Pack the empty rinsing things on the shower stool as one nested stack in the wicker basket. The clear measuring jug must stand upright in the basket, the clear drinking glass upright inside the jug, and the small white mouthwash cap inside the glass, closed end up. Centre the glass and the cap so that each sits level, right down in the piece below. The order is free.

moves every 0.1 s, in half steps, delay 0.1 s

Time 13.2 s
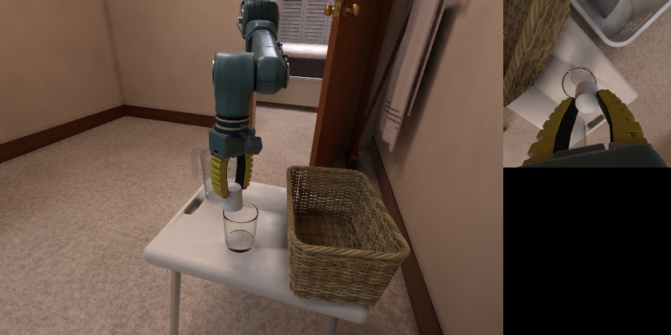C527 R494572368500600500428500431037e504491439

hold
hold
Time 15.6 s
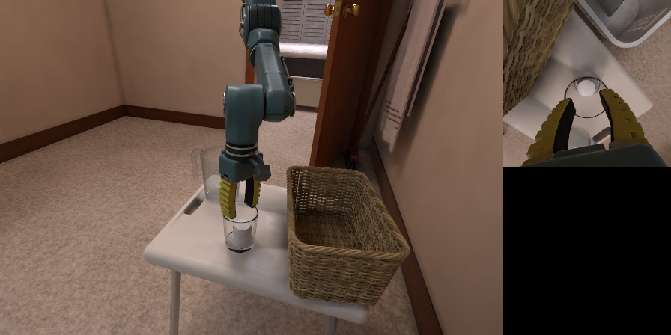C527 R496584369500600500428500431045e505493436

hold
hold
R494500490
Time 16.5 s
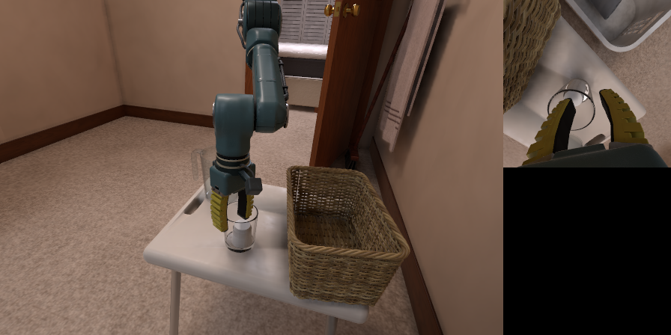C527 R492590362500600500428501430045e504493424

R500526500
R500512500
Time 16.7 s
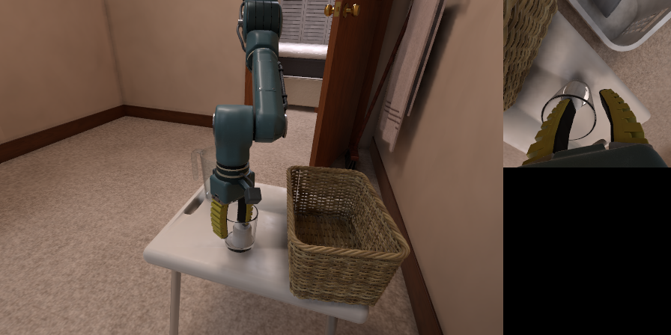C527 R492593362500600500428500430045e504493423

hold
hold
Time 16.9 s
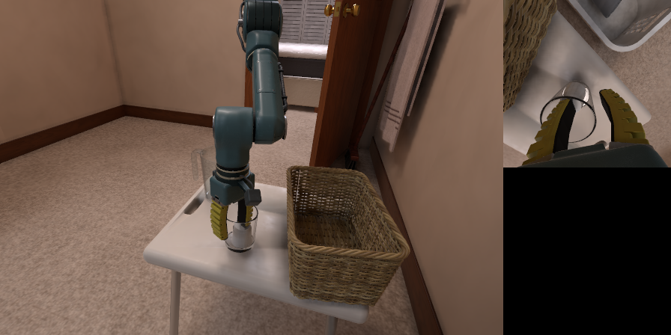C527 R492593362501600500428501430046e504493422

R497504505
R495502509
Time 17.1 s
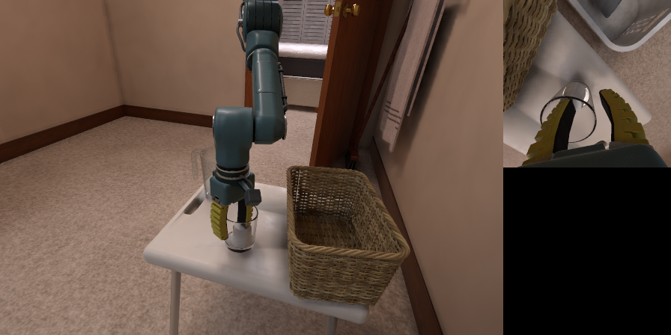C527 R492593362501600500428501430045e504493423

R492502512
R493502514
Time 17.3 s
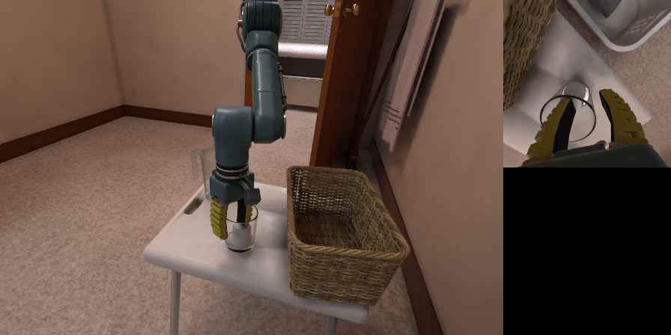C527 R492593363501600500428500431045e504493424

R494492511
R499480506
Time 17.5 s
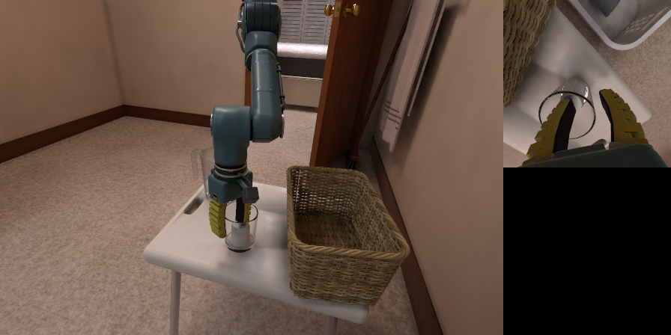C527 R491593364500600500428500431045e504493424

R502464501
R505456503
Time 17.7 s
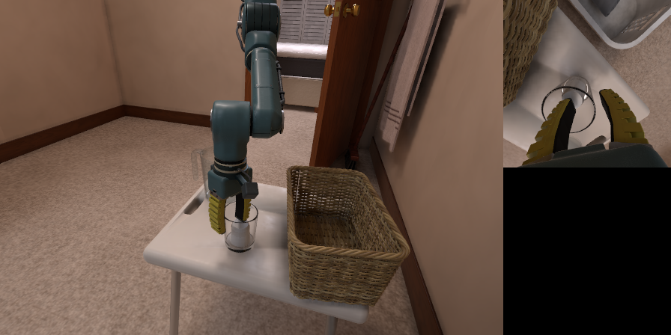C527 R491589364500600500428500431045e504493428

R512466511
R521484520
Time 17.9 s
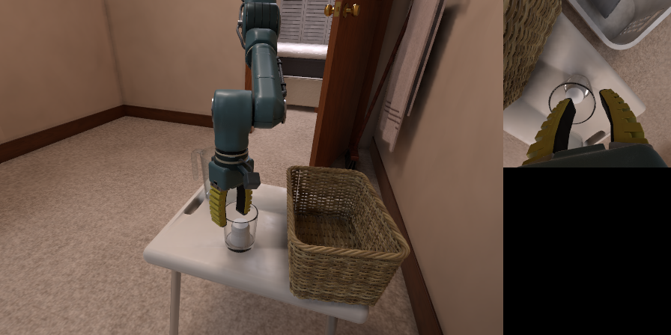C527 R492584365500600500428500431045e504493431

R525496522
R520498517e504496518
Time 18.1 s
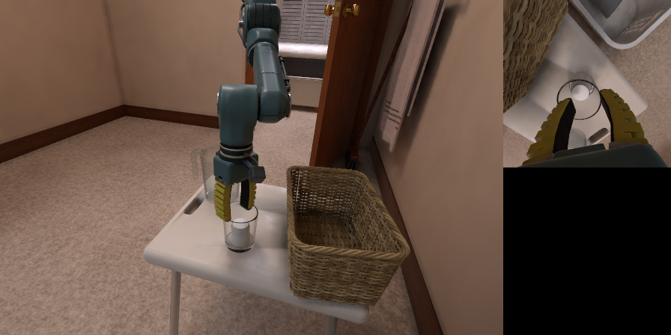C527 R495584368500600500428500431045e505493434

R512500508
hold
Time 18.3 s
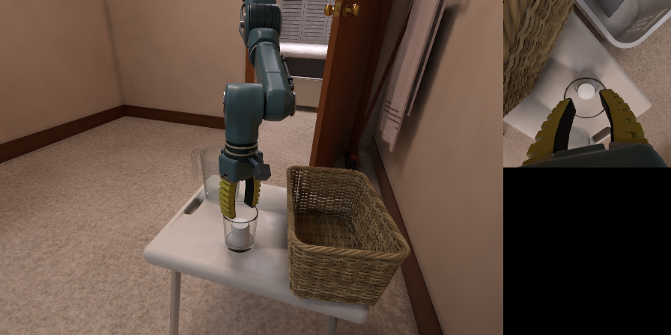C527 R496584368500600500428500431045e505493435

hold
hold
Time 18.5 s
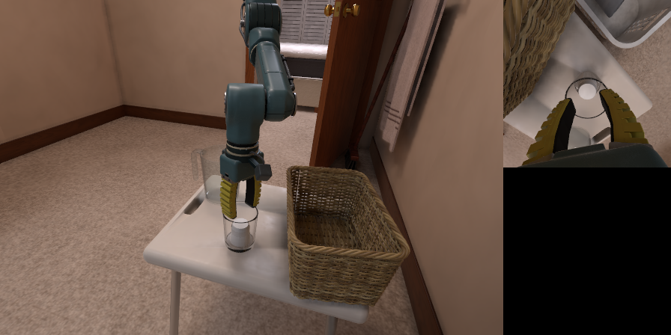C527 R496584368500600500428500431045e505493435

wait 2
R500500500500500500470
hold
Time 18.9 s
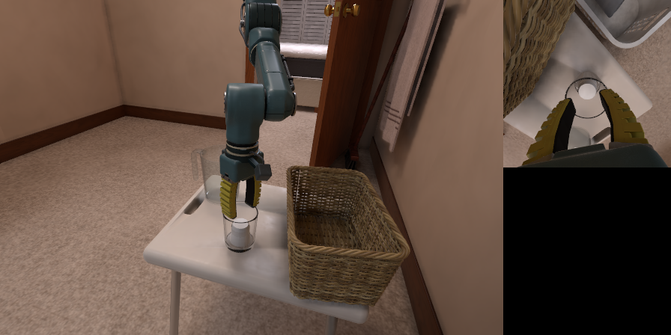C527 R496584369500600500428500431045e505493435

hold
hold
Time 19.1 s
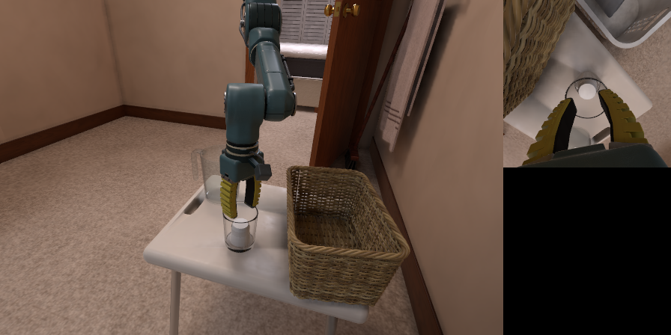C527 R496584368500600500428500431031e505493435

hold
hold
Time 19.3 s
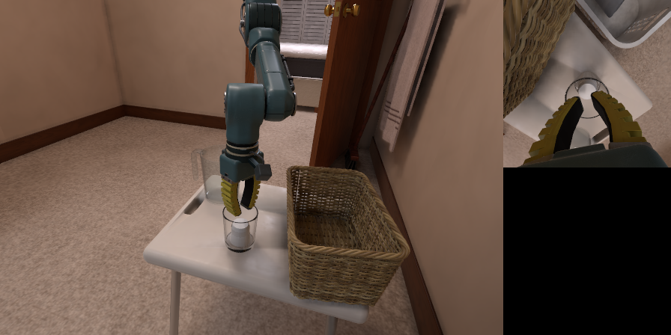C527 R496584368500600500428500431017e505493435

R499504502
R499514502
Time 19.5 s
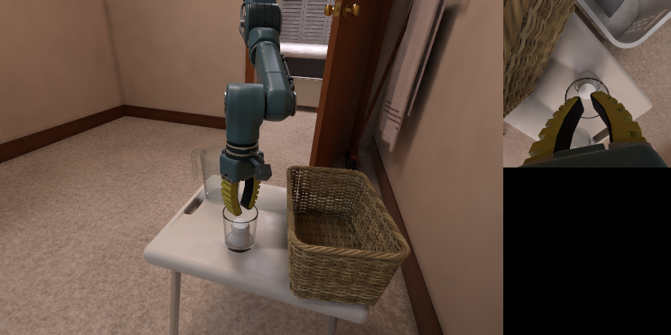C527 R496584368500600500428500431017e505493435

R499522502
R500524500
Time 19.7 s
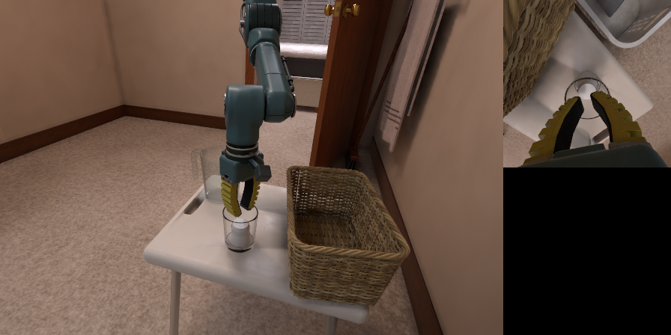C527 R496586369500600500428500431017e505493434

R502518501
R502508501
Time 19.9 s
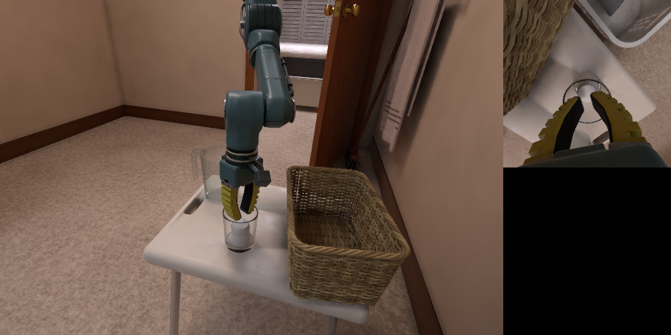C527 R496588369500600500428500431017e505494433

R500502500500500500511
hold
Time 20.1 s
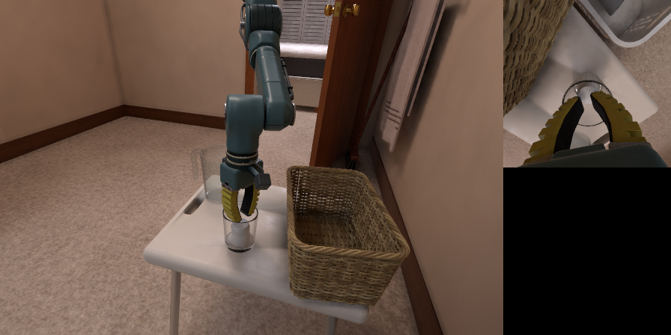C527 R496589369500600500428500430017e505494433

hold
hold
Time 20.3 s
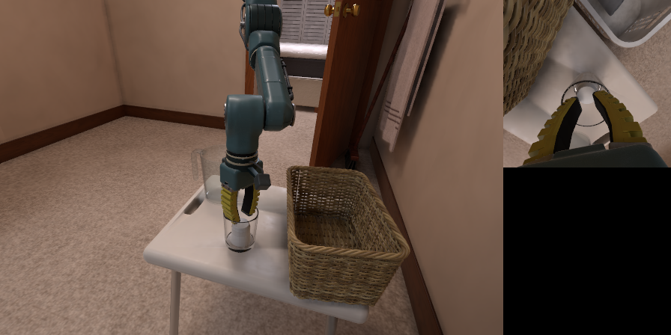C527 R496589369500600500428500431026e505494433

hold
hold
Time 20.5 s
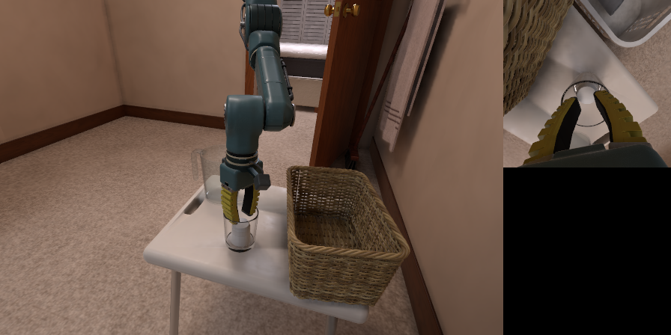C527 R496589369500600500428500431027e505494433

R500486500
R500470500
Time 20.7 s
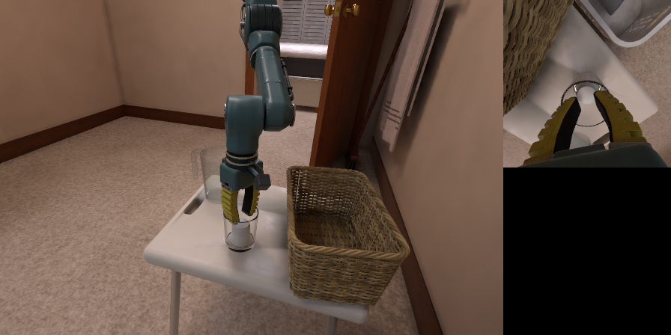C527 R496589369500600500428500431027e505494434

R501446498
R499426502
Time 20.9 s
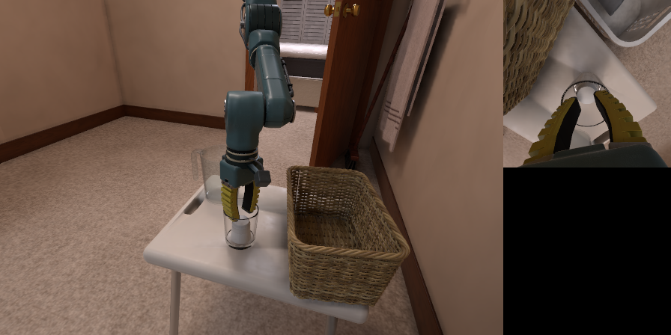C527 R496585369500600500428500431027e505493436

R496410507
R494402517
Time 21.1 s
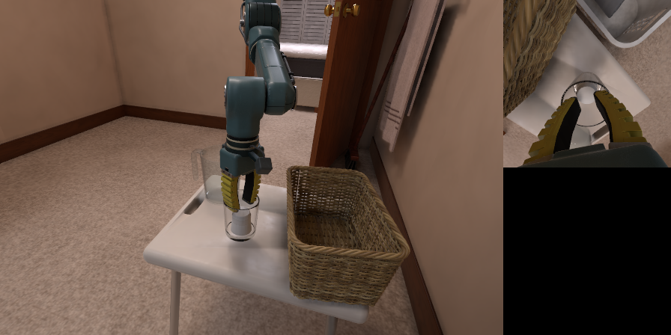C527 R496576370500600500428500431027e504491440

R490402528
R485408542
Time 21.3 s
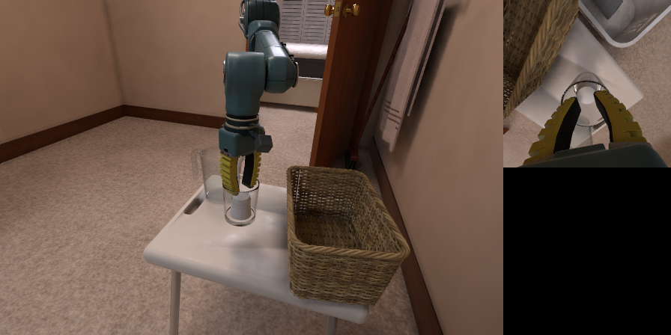C527 R495566372500600500428500431027e504489446

R479422559
R472436571
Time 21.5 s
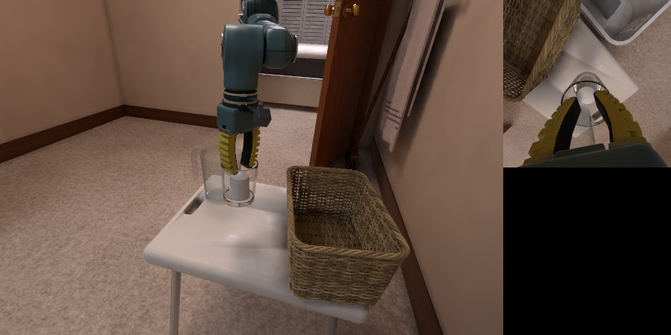C527 R494559375500600500428500431027e504488449

R469458585
R468476592
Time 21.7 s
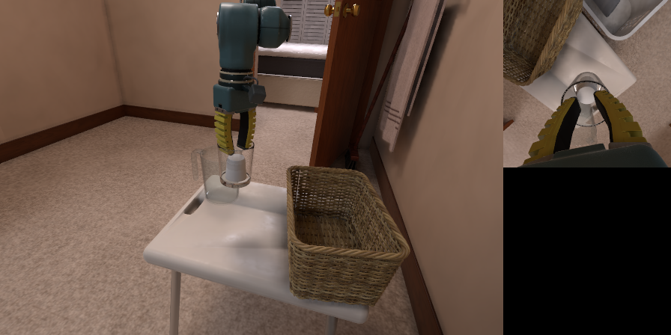C527 R491550385500600499428500431027e503485461

R466490597e504494588
R466496597
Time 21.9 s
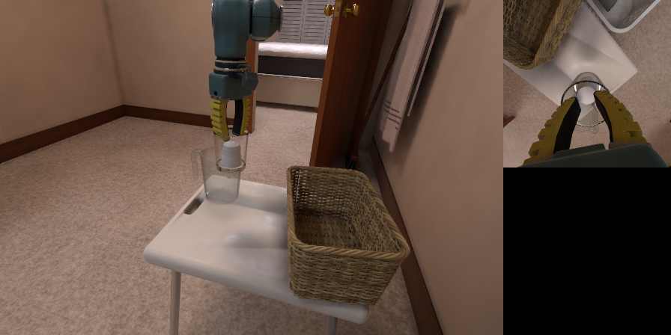C527 R488549392500600500428500431027e503485466

R469498590
R473498578
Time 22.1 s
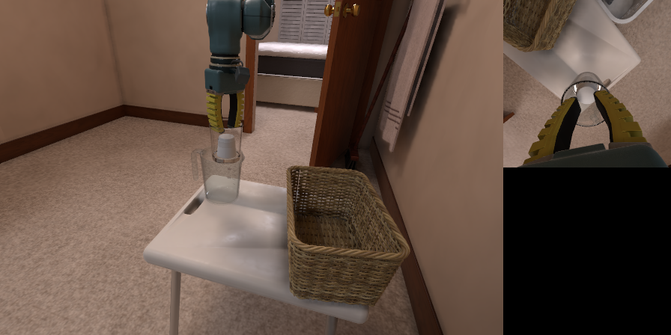C527 R484548405500600500428500431027e505483479

R480500557
R486500536
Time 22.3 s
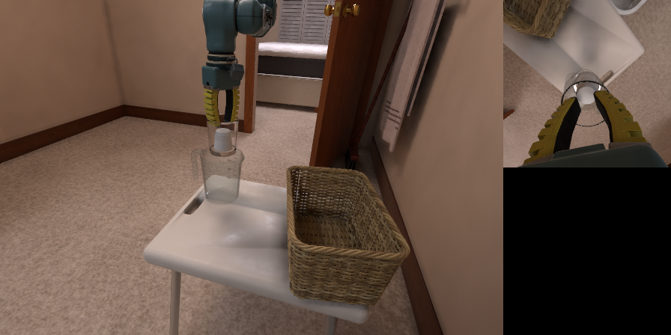C527 R481548413500600500428500431027e507483484

R494500517
hold
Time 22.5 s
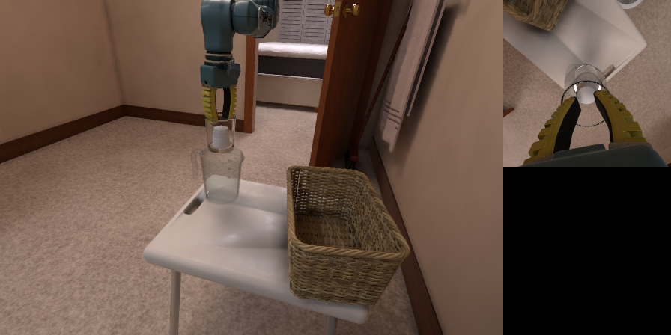C527 R480548416500600500428500431027e508484485

hold
hold
